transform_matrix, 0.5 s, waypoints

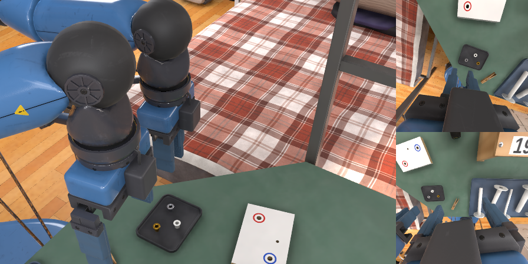R 504 -50 879, 0 0 -100, 0 -100 0, 94. L 484 128 821, 0 1 -100, 0 -100 -1, 24. Camera 708 -318 1313, -28 70 -66, 93 37 0
right matrix: 1.000 0.000 0.000 0.504 0.000 -1.000 -0.001 -0.050 0.000 0.001 -1.000 0.879; gripper: 0.094
left matrix: 1.000 -0.001 -0.004 0.484 -0.001 -1.000 0.007 0.128 -0.004 -0.007 -1.000 0.821; gripper: 0.024

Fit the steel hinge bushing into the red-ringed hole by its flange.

right matrix: 1.000 0.000 0.000 0.504 0.000 -1.000 -0.001 -0.049 0.000 0.001 -1.000 0.879
left matrix: 1.000 -0.001 0.000 0.486 -0.001 -1.000 0.001 0.114 0.000 -0.001 -1.000 0.787
